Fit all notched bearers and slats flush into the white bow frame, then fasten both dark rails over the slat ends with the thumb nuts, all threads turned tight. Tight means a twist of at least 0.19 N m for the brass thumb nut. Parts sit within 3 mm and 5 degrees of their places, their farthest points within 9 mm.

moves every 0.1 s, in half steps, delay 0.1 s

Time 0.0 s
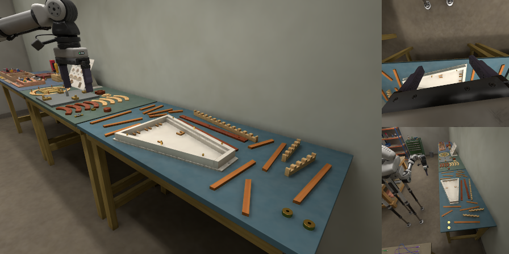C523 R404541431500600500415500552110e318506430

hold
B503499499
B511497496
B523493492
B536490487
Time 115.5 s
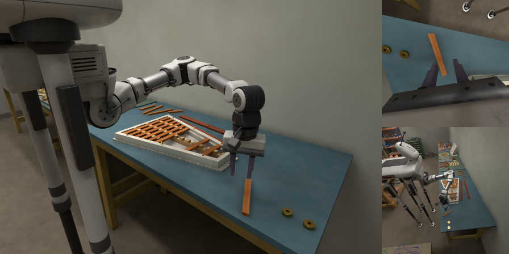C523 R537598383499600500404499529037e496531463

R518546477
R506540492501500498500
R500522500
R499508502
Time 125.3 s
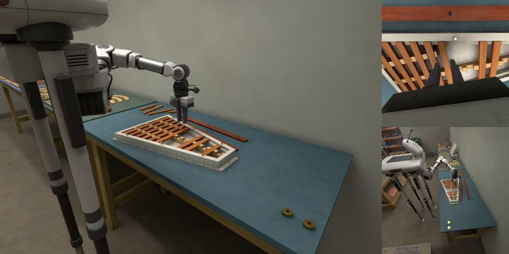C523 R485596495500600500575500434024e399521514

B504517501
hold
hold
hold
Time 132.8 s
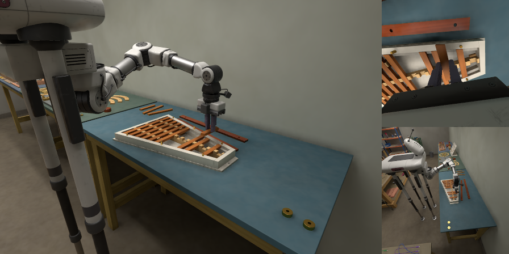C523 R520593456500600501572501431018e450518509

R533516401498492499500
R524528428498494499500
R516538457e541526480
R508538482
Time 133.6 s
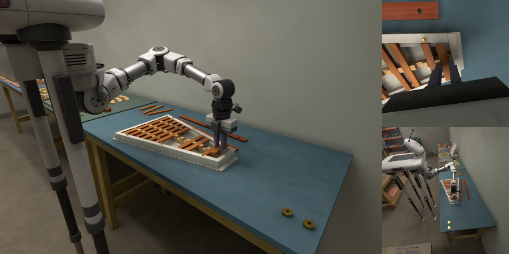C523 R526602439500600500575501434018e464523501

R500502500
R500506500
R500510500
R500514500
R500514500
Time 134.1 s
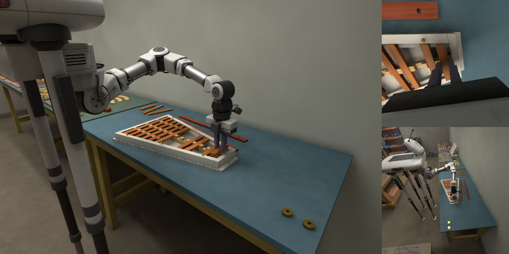C523 R526604439500600500575500434018e465524501

R498512499
R500508500
R500506500
R500504500
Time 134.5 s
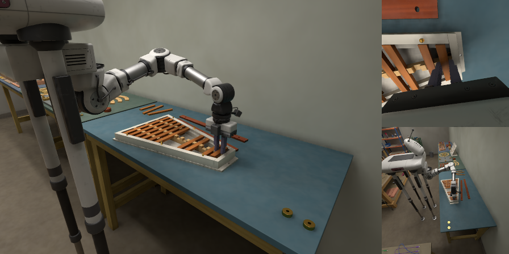C523 R526606439500600500575501434018e465525501

hold
hold
R500500500500500500510
R500500500500500500506
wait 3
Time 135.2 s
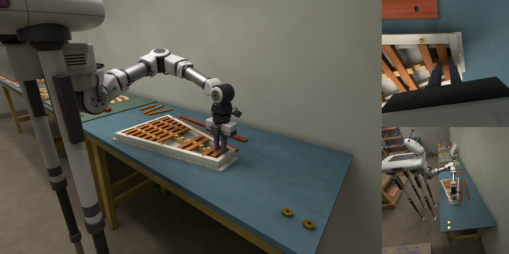C523 R526606439500600500575500434024e465525502

hold
hold
hold
R498476504500500500513
R495450511
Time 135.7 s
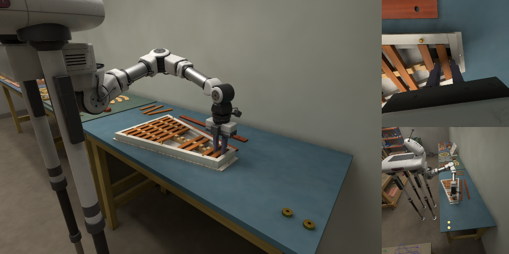C523 R526605439500600500575500434024e465524502

R480442542
R463452576500502500500
R450472607500504500500
R445488620502506501500
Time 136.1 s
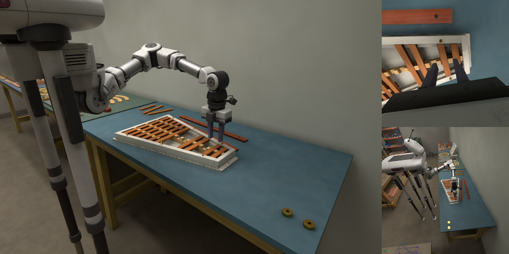C523 R519595453500600500574500433037e451519509

R443498624
R443502624500504500500
R441502623500506500500
R440500625499506502500
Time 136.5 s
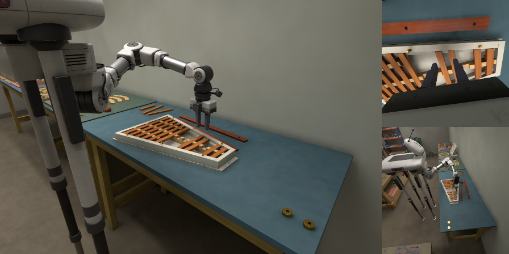C523 R507595478501600500571500430037e428519517

R442500625501506503500
R443500624500506500500
R443500624500506500500
R443500624500506500500e420520503
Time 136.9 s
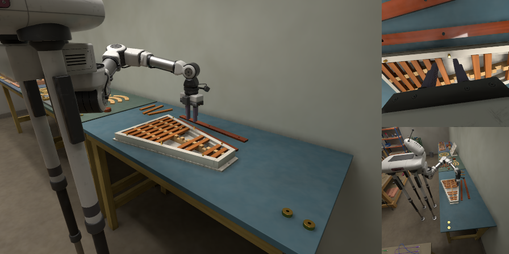C523 R496595504500600500568499427037e408521519

R443500624502506501500e430520501
R443500624502506501500
R440500625502506501500
R441500623500506500500
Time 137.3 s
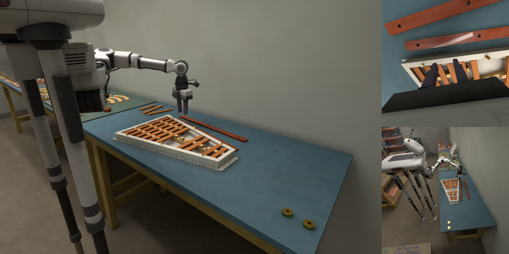C523 R484595529500600500565500424037e395525519

R443500624500506500500
R443500624500506500500
R443500624502506501500
R441498623502506501500
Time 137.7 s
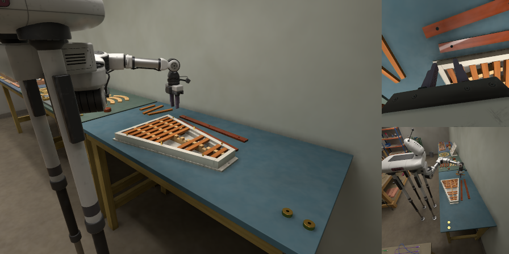C523 R472595554500600499562499421037e389528518

R443498624502506501500
R444500622500506500500
R447506619
R448512611502504501500
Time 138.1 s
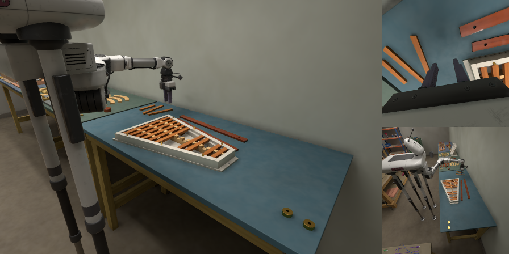C523 R459595579500600499559499419037e392532520

R461528588502504501500
R474544561
R489550530
R500542511
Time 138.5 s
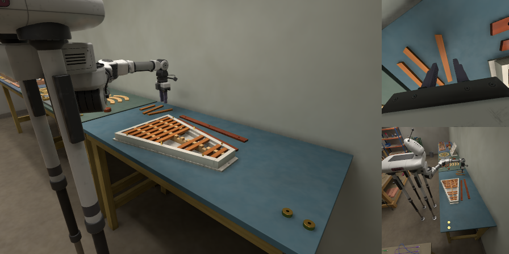C523 R453603593500600499557499418037e398539522

R502524501
hold
hold
R502500501
hold
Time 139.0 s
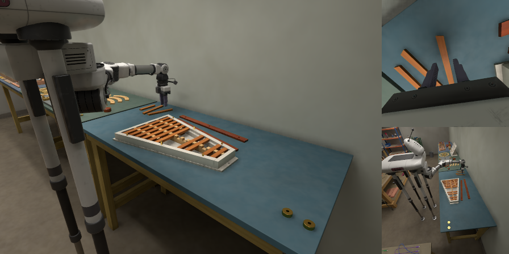C523 R453606593500600500557500418037e398540522

R500502500
R500514500
R500528500
R502540501
R500542500
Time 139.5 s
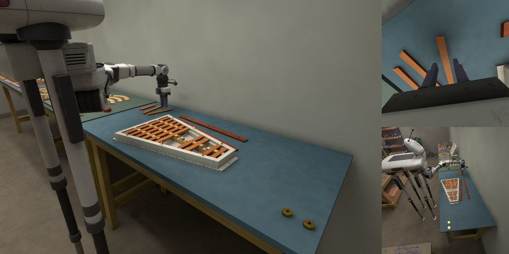C523 R453610593500600499557500418037e399543522

R500536500
R500526500
hold
R500504500
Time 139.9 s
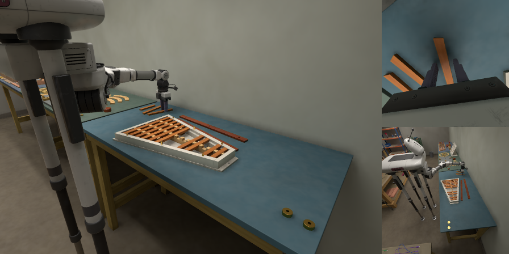C523 R453616593500600499557500418037e399545522

hold
R500500500500500500463
hold
hold
hold
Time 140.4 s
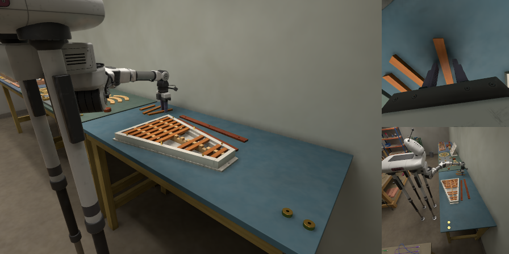C523 R453617593500600500557500418020e399546522

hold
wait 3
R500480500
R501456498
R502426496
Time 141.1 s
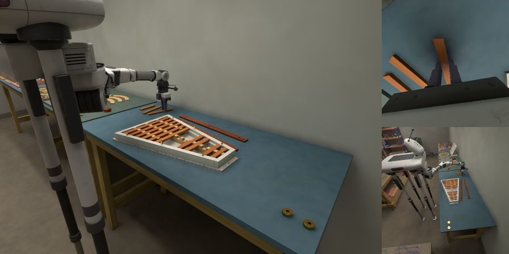C523 R453614593500600500557500418018e399543522

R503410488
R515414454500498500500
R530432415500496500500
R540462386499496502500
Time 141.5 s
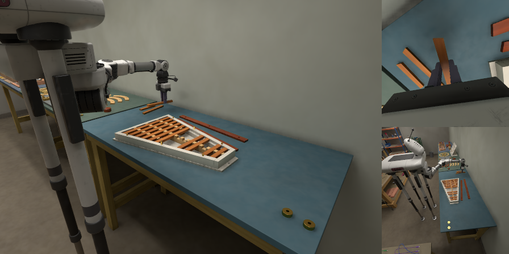C523 R456598587500600500558500419019e393533520

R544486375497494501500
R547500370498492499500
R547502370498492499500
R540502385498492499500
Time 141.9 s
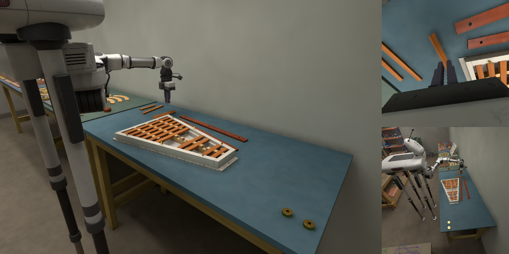C523 R465594562500600501562501421000e386528517

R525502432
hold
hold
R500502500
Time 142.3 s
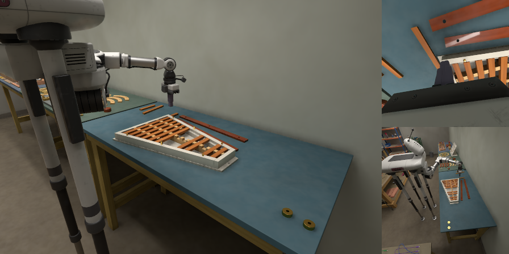C523 R469594550500600500564500423000e386526517

hold
hold
R497500523500494500537
R496502546500486500500
R493506567500476500500
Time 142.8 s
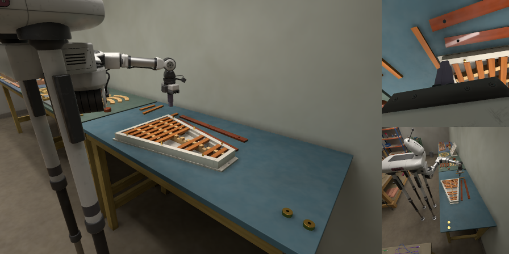C523 R468594553500600500566500425000e387527517

R493514573500468500500
R490530563500474500500
R494544545500486500500
R496546524
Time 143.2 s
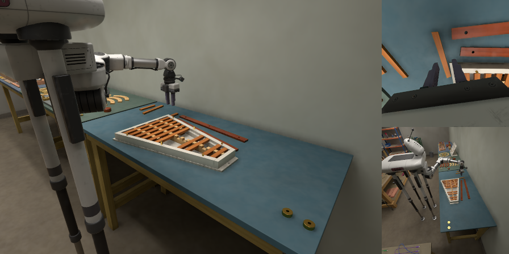C523 R467599566500600499578499438037e391531519

R501536509
R500520500
R500508500
hold
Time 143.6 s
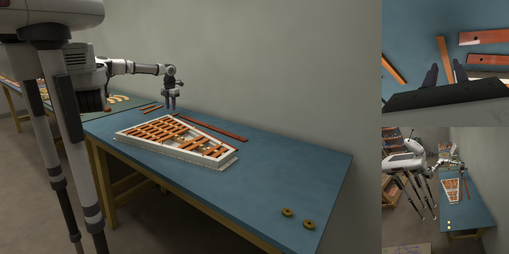C523 R467605568500600499579500438037e392534520

hold
R501516498
R501532498
R500544500
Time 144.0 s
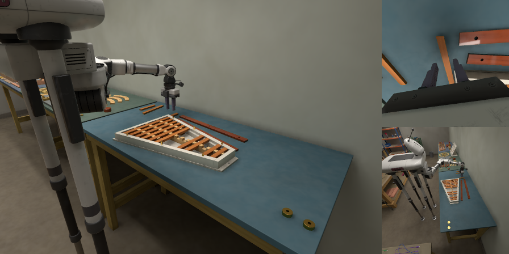C523 R467607568500600499579500438037e392535520

R500544500
R500538500
R500528500
R500514500
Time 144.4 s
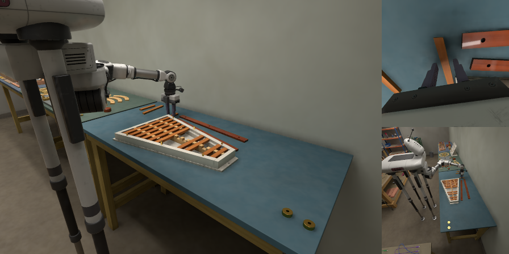C523 R467615568500600499579500438037e392539521

hold
R500500500
R500500500500498500463
hold
hold
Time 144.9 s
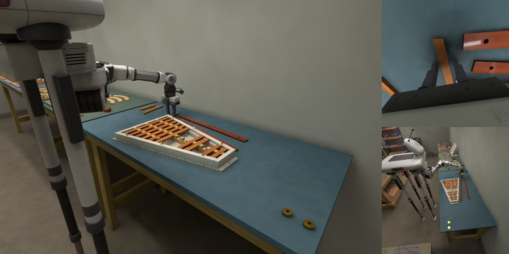C523 R467616568500600499579500439037e392540521

hold
hold
hold
hold
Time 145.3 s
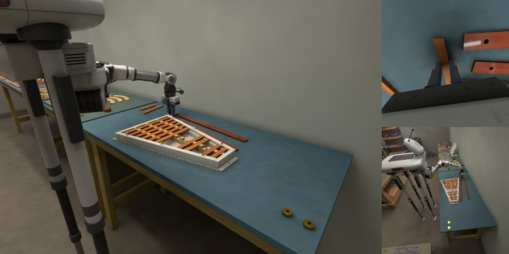C523 R467616568500600499579500439018e392540521

hold
R500480500
R500456500
R499426497
R504412486
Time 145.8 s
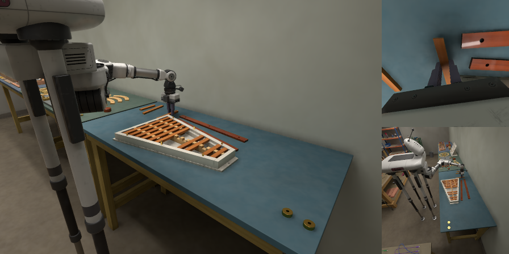C523 R467608568500600499579500439018e391535520

R516414452500502500500
R528434414
R534462384500502500500
R539486373
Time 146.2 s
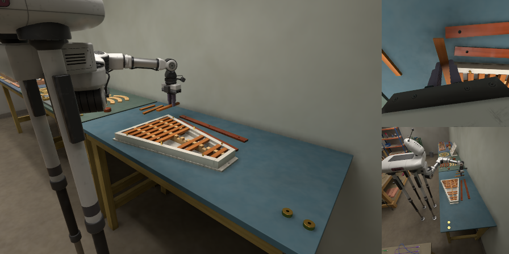C523 R471594553500600500579500438018e389526518

R540500369497502501500
R540502369497504501500
R540502369
R541502368500502500500
